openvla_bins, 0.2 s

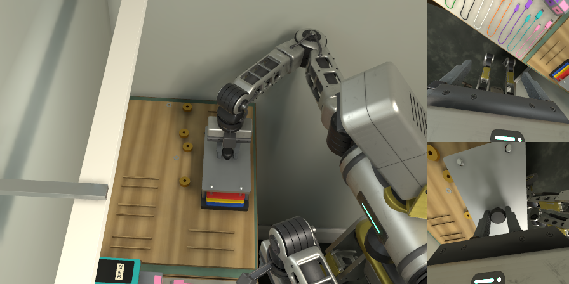R 38 31 1511, -4 64 76, 100 4 1, 31. L 122 295 1104, -4 64 76, -31 -73 60, 110. Base. Camera 2103, 4 -65 -76

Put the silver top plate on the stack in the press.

127 130 131 128 128 128 1 128 128 128 128 128 128 255 128 128 128
